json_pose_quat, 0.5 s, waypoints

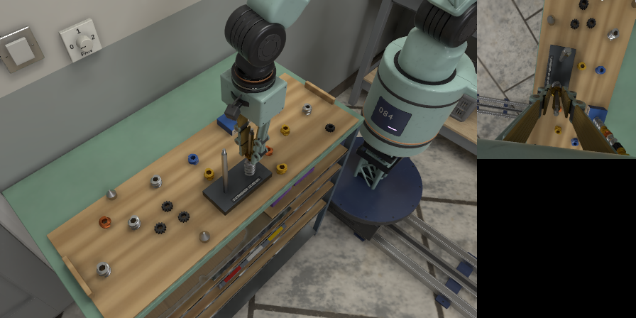R 720 -121 125, -1 0 -100, 3 -100 0, 28. Camera 1145 269 858, -42 -43 -80, -72 69 0
{"arm": {"position": [0.720, -0.121, 0.125], "rotation": [0.002, -1.000, -0.017, 0.004], "gripper": 0.028}}

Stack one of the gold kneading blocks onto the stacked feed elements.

{"arm": {"position": [0.721, -0.121, 0.104], "rotation": [-0.001, -1.000, -0.019, 0.000], "gripper": 0.043}}
